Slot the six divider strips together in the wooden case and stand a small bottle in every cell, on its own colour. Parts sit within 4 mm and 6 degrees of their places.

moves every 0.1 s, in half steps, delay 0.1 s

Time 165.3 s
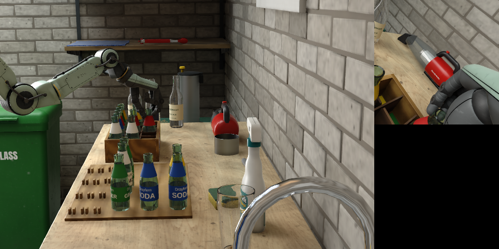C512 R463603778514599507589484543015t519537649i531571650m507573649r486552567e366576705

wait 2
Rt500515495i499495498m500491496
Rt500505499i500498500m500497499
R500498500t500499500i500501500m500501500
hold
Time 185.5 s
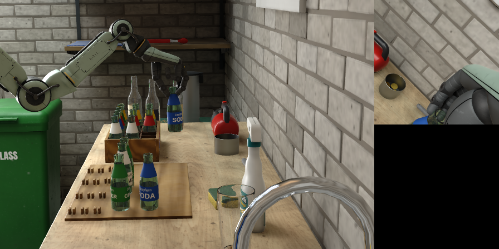C512 R487575735520598498596481522016t519537648i530571649m507572649r486551567e381571693

R437482584500486500500
R424484571500486500500
R415486560498486501500
R410486552498486501500
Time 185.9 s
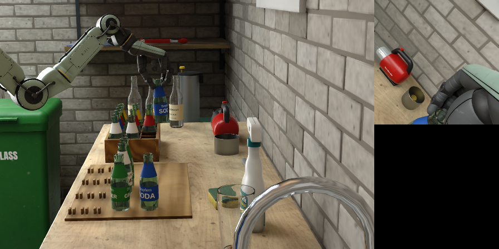C512 R472572753521598498593481532016t519537648i530571649m507572649r486551567e376571701

R407490547498488501500
R409506543498488501500
R417524538498488501500
R448538523498490501500
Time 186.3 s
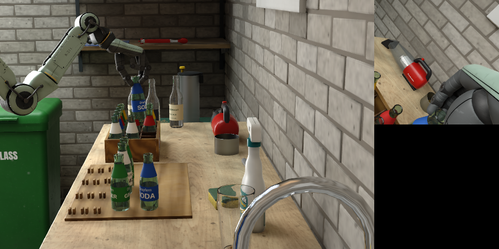C512 R452572763522598499589481541016t519537648i530571649m507572649r486551567e366576705

R479542508
R497526502501498502500
R500508500t499518495m500491496
hold
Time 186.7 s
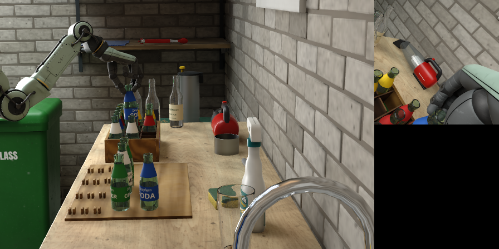C512 R447579765521598499588481544016t519537648i530571649m508572649r486551567e360580703

hold
R497518502494500494500
R496540505490500492500
R496544505492500495500
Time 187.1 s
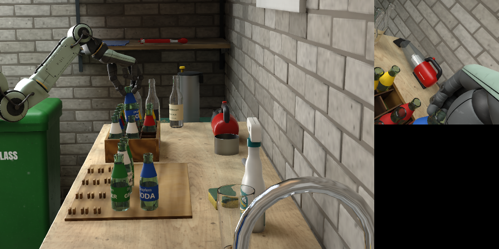C512 R447582766523597497587481545016t518536648i530571649m508572649r486551567e358581702

R498532501
R498518501
R497510502t502519495i499493498
R499510498503500501500
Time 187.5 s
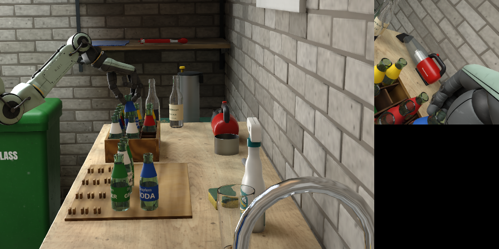C512 R446588766525597495587481546016t518536648i530571649m508572649r486551567e355583701

R505518492505500504500
R515534486509500511500
R520550483513500513500
R514554484511500510500
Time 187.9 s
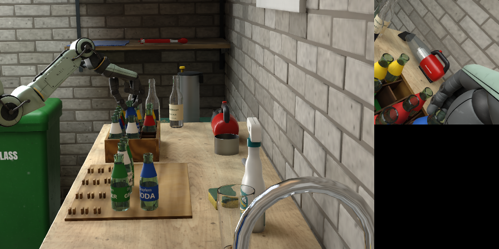C512 R448594765519598500588483545016t519536649i531571650m508572649r486551567e355584698

R506546491506500506500
R501530497
R498514501
hold
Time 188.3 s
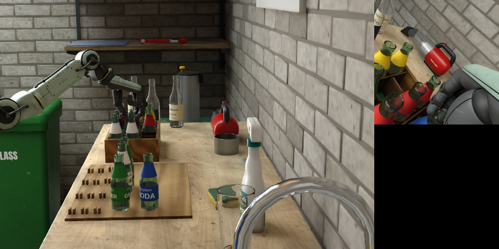C512 R449603763515599503589485544016t519537649i531571650m508572649r486551567e354585694

R499502498
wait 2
Rt501514496i499494498m500493497
Rt500505499i500498499m500497499
R500500500t500499500i500501500m500501500
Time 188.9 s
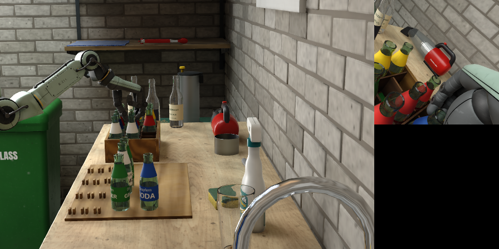C512 R449603763515599503589485544016t519537649i531571650m508572649r486551567e354586694

R500498500
R500496500t500499500i500501500m500501500
R501492502i500501500
R500474500t500497500i500503500m500503500
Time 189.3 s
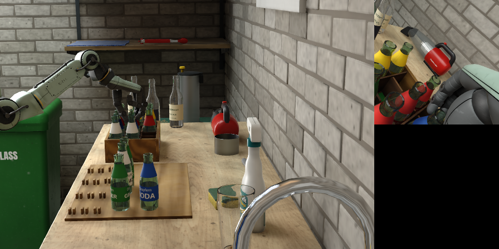C512 R449603763515599503589485544020t519534649i531573650m508574650r486551567e354586694

R500456496t501494500i500509500m500508500r500499504
R504452472500504500500t501491500i500511500m500512500r500497507
R509460443500508500500t501493500i500510500r500498509
R515476415500512500500t500497500m500505500r500498507
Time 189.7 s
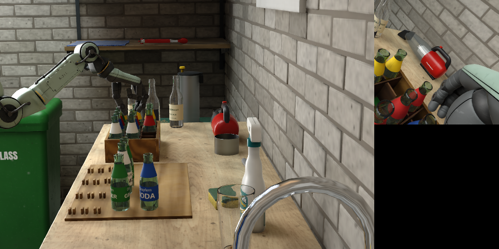C512 R450595761516599503589484543033t519529649i531580650m508581650r486550571e356585695

R517492400500516500500r500500505
R519498394500516500500r500500503
R520500396500516500500r500500502
R520500396500516500500
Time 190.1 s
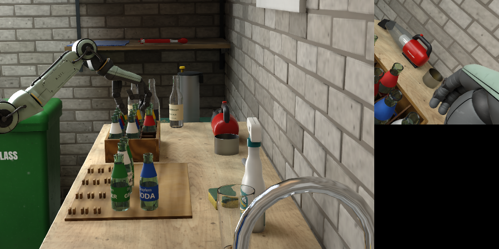C512 R453592740516599503593484533041t519526649i531586650m508586650r486548578e355587687

R519500394500516500500
R519498394499516498500
R517498395499516498500
R518498397500516500500
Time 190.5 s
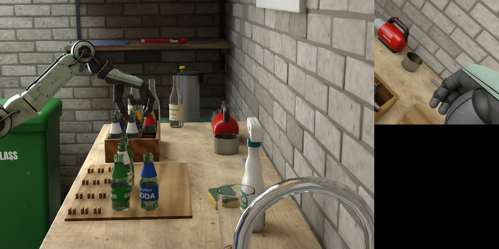C512 R457592716517599501596483521041t519526649i531586650m508586650r486548579e353589679

R520498396500516500500
R520498396499516498500
R517498395499516498500
R517498395500516500500
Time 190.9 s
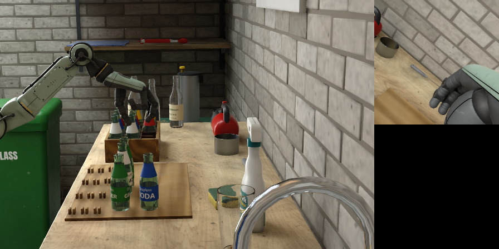C512 R462591692518598500598482509041t519526649i531586650m508586650r486548579e353590672

R520498396500516500500
R520498396499518498500
R518498397499516498500
R517498395499516498500
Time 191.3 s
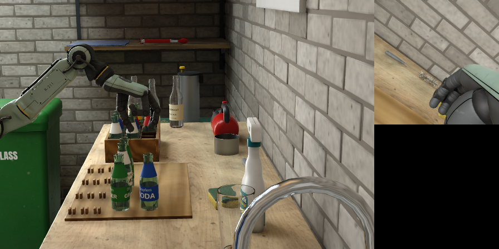C512 R466591669518598498598482497041t519526649i531586650m508586650r486548579e355589666

R519498394499516498500
R520498396500516500500
R518498397500516500500
R518498397499516498500
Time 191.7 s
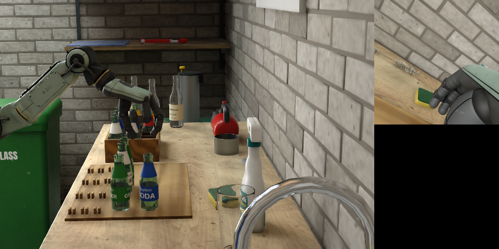C512 R470591645518598497597482485041t519526649i531586650m508586650r486548579e359587659

R517500400499516498500
R513506423499514498500
R508510453499508498500
R503508479499504498500
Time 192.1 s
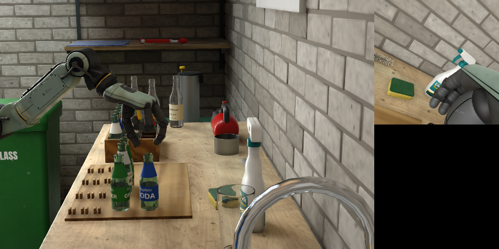C512 R474591624518598495595481474041t519526649i531586650m508586650r486548579e363585652

R501504497
hold
hold
R498512501t500503500i500499500m500498500
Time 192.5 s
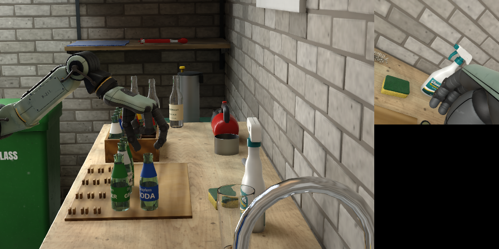C512 R474592621519598495594481473041t519526649i531586650m508586650r486548579e363585652

R497526502t500506500i500496500m500495500
R498534504
R499534503500502500500t500505500i500496500m500495500
R498534501t500505500i500496500m500495500
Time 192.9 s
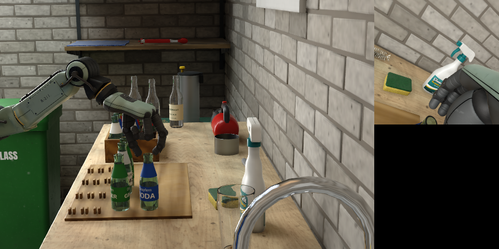C512 R474596621519598495594481473035t519530649i531584650m508583650r486548579e361586652

R498528501t500505500i500496500m500495500
R500514500t500505500i500496500m500495500
Rt500504500i500496500m500495500
Rt500500499i500496500m501500500
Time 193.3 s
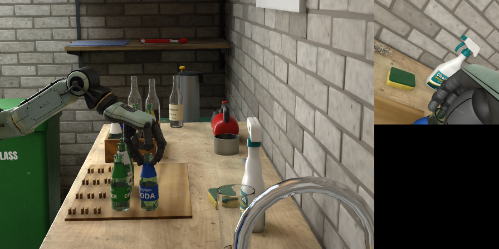C512 R474603622518598495594481472022t520536649i531578650m508577650r486548579e358587653

Ri500496500
Ri500496500m500501499
Rt500499500i500495500
Rt500503500i499499500m499497500
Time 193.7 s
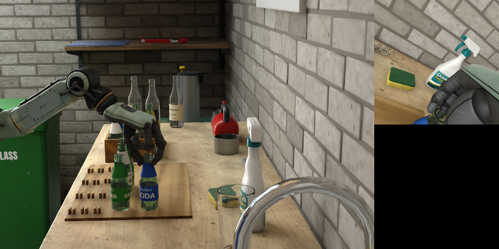C512 R474603622518598495594481472021t520535648i531574650m509577650r486548579e358587653

Rt501510498i499497499m500495499r500501497
R500496500i499498499r500500496
R500478504500498500500m500496498
R500460514498496501500t501510497i499496498m500495498r500500497
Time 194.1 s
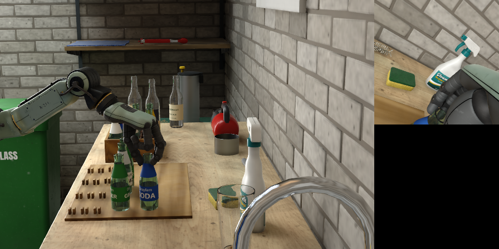C512 R474603622518598495594481472018t520537648i531573650m508576650r486549577e358587653

R497464552499492503500t501512497i499494498m499494498r500500497
R494474589499488503500t501513497m500494498r500501497
R494482603499486503500t501515496i499493498m500493497r500501497
R495482605499484503500t501517495m500492497r500501497
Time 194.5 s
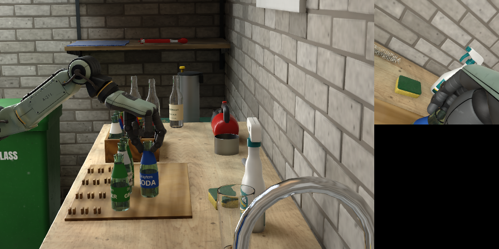C512 R473597629517598495595482476017t520538648i530573650m508575650r486549574e360587656

R495484605499484503500t501517494i499492497m499491496r500501497
R494484603500484504500t502519494i499490497m499490496r500501497
R494482603500484504500
R496482604499486503500r500501498
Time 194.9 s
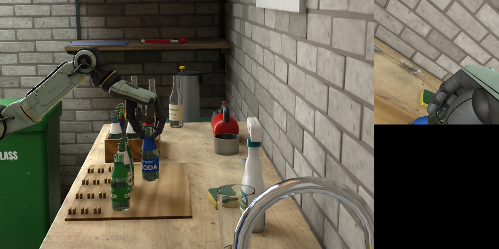C512 R472593653516599496598483488016t519538648i531572649m508575649r486550570e360587663

R496482604499486503500
R495482605500484504500
R494482603500484504500
R495484602501484502500
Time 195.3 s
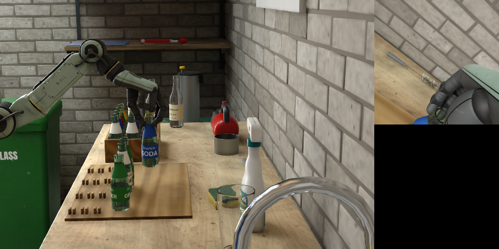C512 R471589679514599496599486501015t519538648i531572650m508574649r486551567e363586670

R496482604501484502500
R494482603500484504500
R494484603499484503500
R494484603499484503500
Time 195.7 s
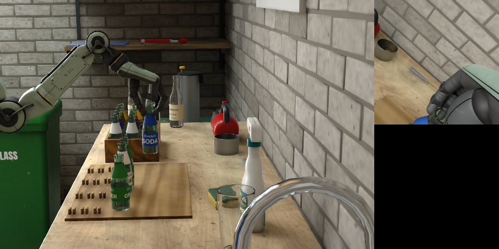C512 R469585702511599497599489513015t519538648i531572650m508574649r486551567e367583678

R494482603499484503500
R495482605501486502500
R495482605502486503500
R495482602500484504500
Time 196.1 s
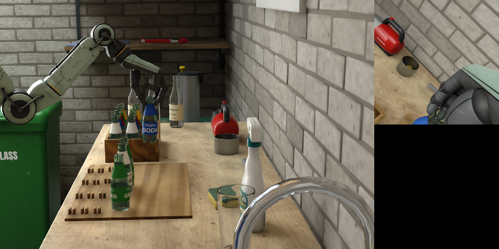C512 R468582726510599498597491524015t519538648i531572650m508574649r486551567e371579688

R495482602499484503500
R494484603501484502500
R494482603501484502500
R495484598501486502500
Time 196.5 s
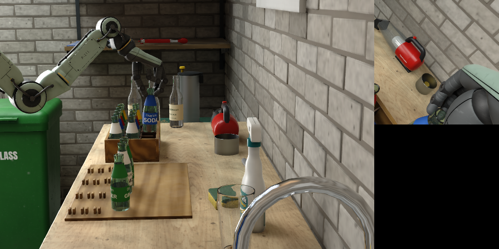C512 R467578749507600498593494536015t519538648i531572650m508574649r486551567e376572699

R495498571501490502500
R498512542500492500500
R499510517
R499502503
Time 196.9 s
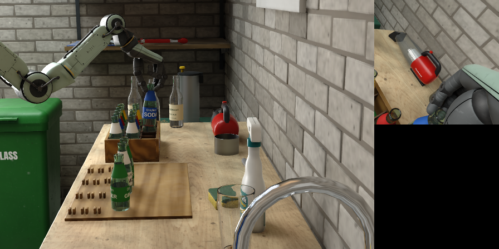C512 R466578766506600498590496544015t519538648i531572650m508574649r486551567e378567707

hold
hold
R499518503497500502500
R499536506492500505500
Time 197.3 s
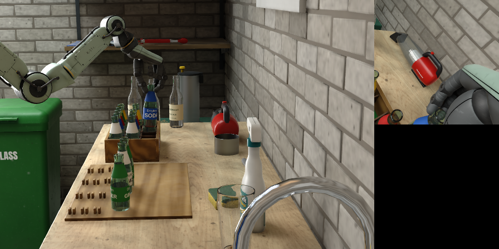C512 R466579766506600499590495544015t519538648i531572650m508574649r486551567e377567707

R499538503
R499530503
R501520502
R501510502
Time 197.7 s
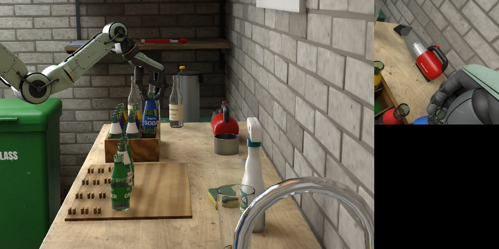C512 R466587767504600495590499544015t519538648i531572650m508574649r486551567e376568707

R496510498502500499500
R491518494505500497500
R486536485511500491500
R483552480515500486500
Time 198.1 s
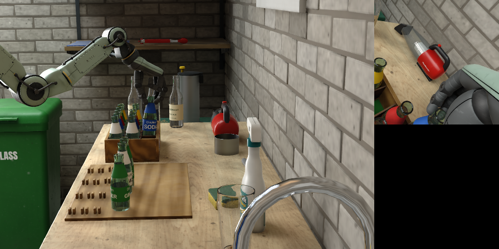C512 R466590767505600496590497544015t519538648i531572650m508574649r486551567e374570706

R485556483511500488500
R492546491506500494500
R498530497
R500516500
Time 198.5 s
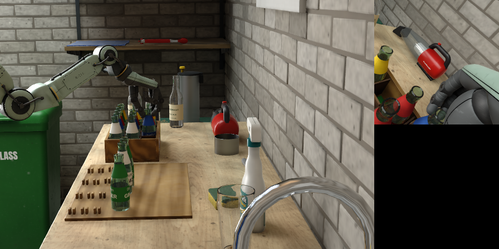C512 R463601764513599504589487544015t519538648i531572650m508574649r486551567e365579698

hold
hold
Rt502515496i498493498m500493498
Rt501505499i499498499m500498499
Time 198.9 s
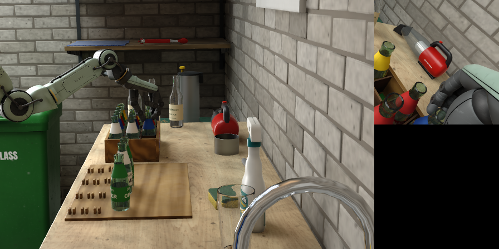C512 R463603764513599504589487544015t519538648i531572650m508574649r486551567e364580698

R500498500t500499500i500501500m500501500
hold
R500496500t500499500i500501500m500501500
R500490500i500501500
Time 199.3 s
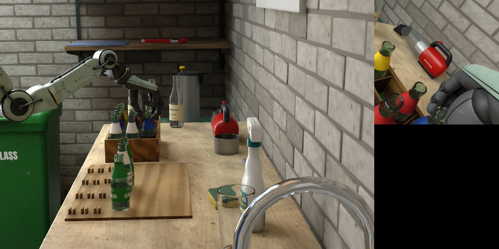C512 R463603764513599504589487544019t519536648i531573650m508576650r486551567e365580698

R500476500t500498500i500503500m500503500
R498462497t500493500i500508500m500507500r500499503
R497454476500504500500t500490500i500511500m500511500r500498507
R495456451500508500500m500508500r500498509
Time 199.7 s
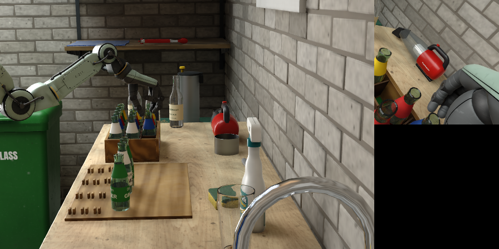C512 R463597763513599504589487543028t519532649i531579650m508581650r486551569e366579698

R493472424502510499500i499505500m500503500r500498508
R491490407502512499500r500499505
R490500398500514500500r500500503
R491500399500516500500
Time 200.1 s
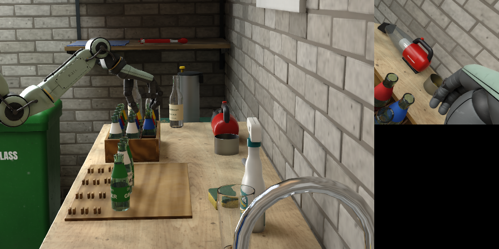C512 R461592745514599505592485535041t519526649i531586650m508586650r486548578e363582692

R491500399498516501500
R491500399497514499500
R490500398499514498500
R492500397499516498500
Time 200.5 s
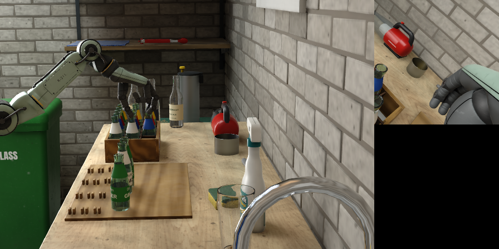C512 R459591723516599503596484525041t519526649i530586650m508586650r486549579e357587683

R492498397500516500500
R491500399500514500500
R491500402499514498500
R491500399499516498500
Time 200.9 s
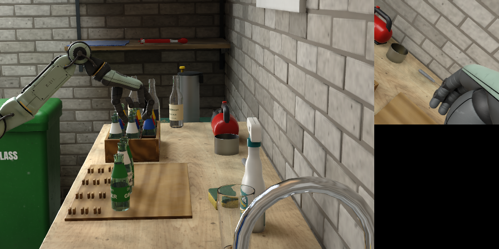C512 R457591700517599502598483514041t519526649i530586650m508586650r486549579e352590675

R491498399500516500500
R491498399500514500500
R491498399497514499500
R491498399497516499500
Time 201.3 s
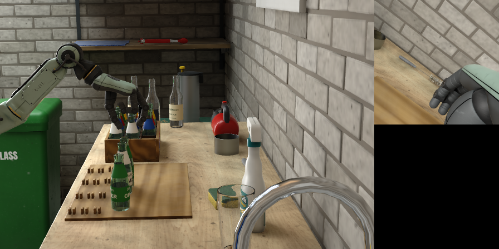C512 R455591677518598501598482503041t519526649i530586650m508586650r486549579e348592668

R492498401499516498500
R491500407499514498500
R493506429500510500500
R497512457500508500500
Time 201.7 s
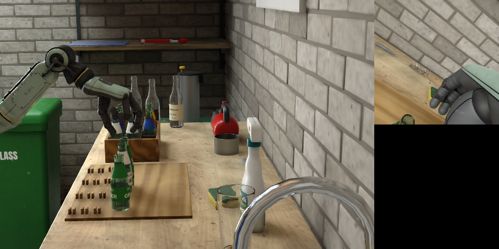C512 R454591656519598499598481492041t519526649i530586650m508586650r486549579e345592664

R498510482
R498504497
hold
hold
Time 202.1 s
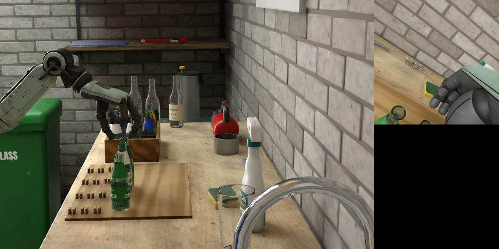C512 R453592652519598498598481489041t519526649i530586650m508586650r486549579e344593662

R500512500t500502500i500499500m501499500
R498526501t500505500i500496500m501495500
R498534501
R498536501t500504500i500496500m500495500
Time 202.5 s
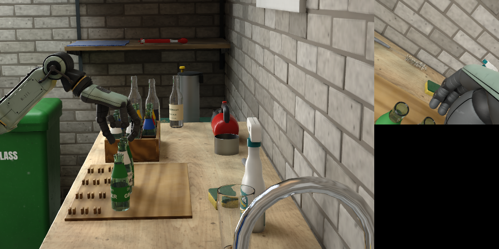C512 R453595652519598498598481489038t519527649i530585650m508585650r486549579e342593663

R498532501t500504500i500496500m500495500
R500526500i500496500m500495500
R500514500t500504500i500496500m500495500
R500504500t500504500i500496500m500495500
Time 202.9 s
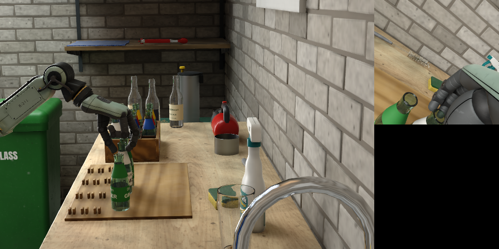C512 R453603652519598498598481489026t519533649i530579650m509577650r486549579e338594663

Rt500504500i500496500m500495500
Rt500499500i500495500m499500500
Ri500495500
Ri500495500
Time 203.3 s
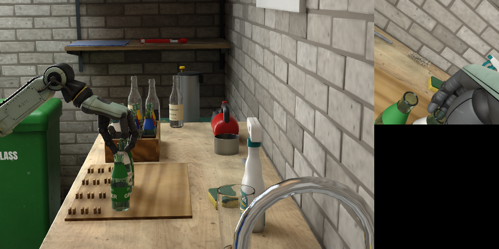C512 R453603652519598498598481489021t519534649i531574650m508575650r486549579e338594663

Rt501507499i500499500m500496499
Rt501513497i499497498m500493498r500500497
R500496500t501511497i499498498m500494498
R500476500t501510498i499496498r500500496
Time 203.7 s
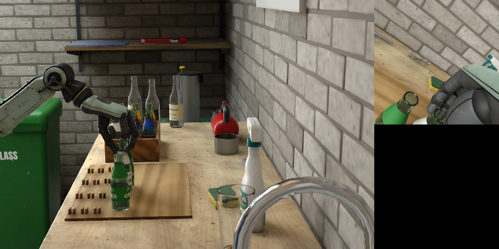C512 R453603652519598498598481489018t520536648i531573650m508574650r486549578e338594663

R500448500t501511497i499495498m500494498r500500497
R500422500500498500500t501513496i499494498m500493497r500500497
R500402500500496500500t501515496i499493498m500492497r500501497
R500396500501494502500t501517495i499492498r500501497
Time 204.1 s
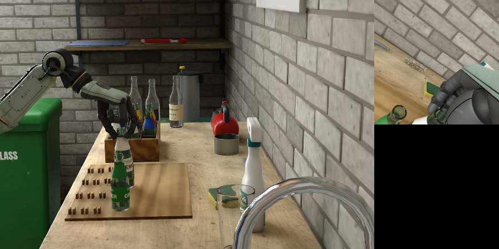C512 R453590652519598498598481490017t520536648i530572649m508573650r486549574e343593662

R500394500501494502500t501519494i499491497m500491496r500501497
R503396508501494502500r500501497
R505404523499492503500r500501497
R508436554502488503500r500501497
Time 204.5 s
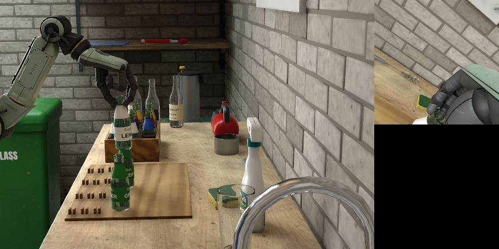C512 R453567653519598500598481495016t519537648i531571649m508573649r486550570e360587659

R513472584502486503500
R514498598502484503500
R514510602502484503500
R515516599504484502500
